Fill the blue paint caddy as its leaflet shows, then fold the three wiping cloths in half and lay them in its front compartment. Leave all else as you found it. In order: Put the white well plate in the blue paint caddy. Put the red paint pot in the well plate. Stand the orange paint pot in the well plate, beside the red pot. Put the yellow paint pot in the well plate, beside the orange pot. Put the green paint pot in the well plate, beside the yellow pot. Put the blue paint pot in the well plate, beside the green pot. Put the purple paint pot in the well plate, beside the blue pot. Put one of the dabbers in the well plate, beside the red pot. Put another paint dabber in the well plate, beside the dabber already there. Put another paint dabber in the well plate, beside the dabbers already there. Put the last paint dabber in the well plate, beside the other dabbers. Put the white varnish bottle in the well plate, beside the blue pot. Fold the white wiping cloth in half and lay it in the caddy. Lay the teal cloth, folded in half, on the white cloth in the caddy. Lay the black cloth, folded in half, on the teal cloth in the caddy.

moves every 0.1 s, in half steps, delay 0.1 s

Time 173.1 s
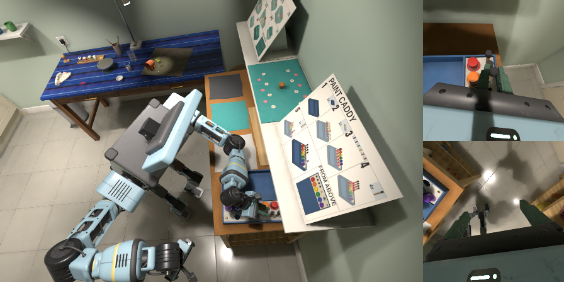C557 R448726264500600500451500413110e370667262 L537751312575564483475503403017e502737396

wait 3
L500502500
L500504500503500501500
L500504500
L500504500
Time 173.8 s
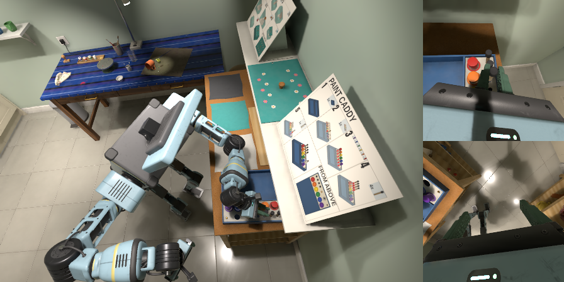C557 R448726264500600500451500413110e370667262 L536751312575564483475503403017e502737395

L500508500
L500510500e501500504
L500510500e501498504
L500508500
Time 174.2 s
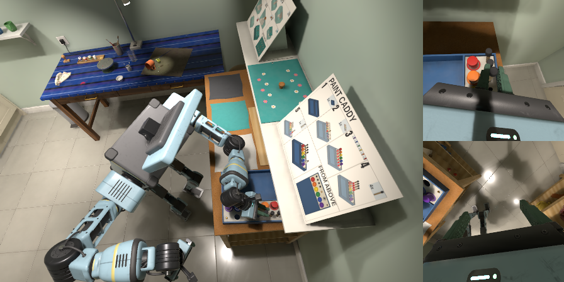C557 R448726264500600500451500413110e370667262 L536752312575565483475504403017e502738395

L500510500
L500510500
L500510500
L500508500
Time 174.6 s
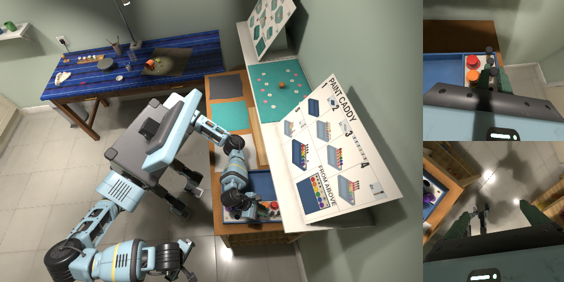C557 R448726264500600500451500413110e370667262 L537754312575565483475504403017e502738396

L500508500
L500508500
L500510500
L500510500
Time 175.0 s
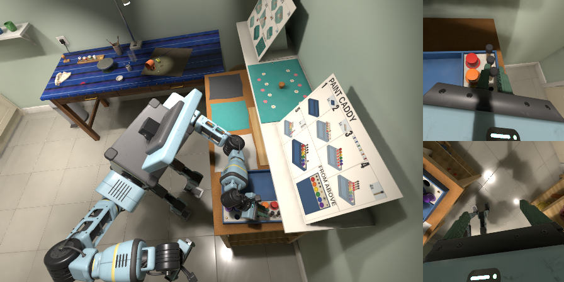C557 R448726264500600500451500413110e370667262 L536756312575565483475504403017e502739396

L500508500
L500508500
L500510500
L500510500
